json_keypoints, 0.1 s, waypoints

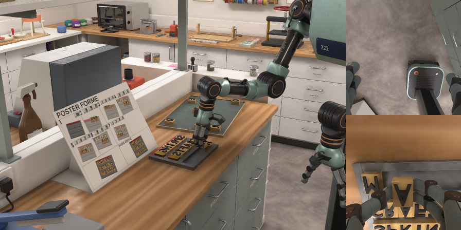R 541 -278 53, 5 -9 -99, 86 51 0, 25, tips 0 -22 146, 12 21 147, -12 20 147. L 498 282 106, 0 0 -100, 0 -100 0, 126, tips 0 75 145, 12 -74 147, -12 -74 147. Base. Camera 1453 972 760, -49 -79 -36, -85 53 0
{"right": {"points": [535.0, -267.2, 171.8, 521.5, -289.8, 52.6, 560.6, -266.7, 52.4], "thumb": [0.0, -22.4, 145.6], "index": [11.5, 20.5, 146.6], "middle": [-11.5, 19.6, 146.8]}, "left": {"points": [498.4, 282.3, 226.0, 498.0, 209.1, 106.0, 498.0, 355.2, 105.9], "thumb": [0.0, 75.1, 145.5], "index": [11.5, -74.1, 146.5], "middle": [-11.5, -74.1, 146.5]}, "base": [0.0, 0.0, 0.000]}

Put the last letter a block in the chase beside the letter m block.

{"right": {"points": [533.3, -266.1, 154.5, 526.3, -284.9, 35.2, 552.5, -269.4, 35.1], "thumb": [0.0, -11.8, 142.3], "index": [11.5, 13.3, 144.7], "middle": [-11.5, 12.3, 144.6]}, "left": {"points": [496.9, 281.9, 226.8, 496.8, 208.8, 106.8, 496.8, 354.9, 106.8]}, "base": [0.1, 0.1, 0.000]}
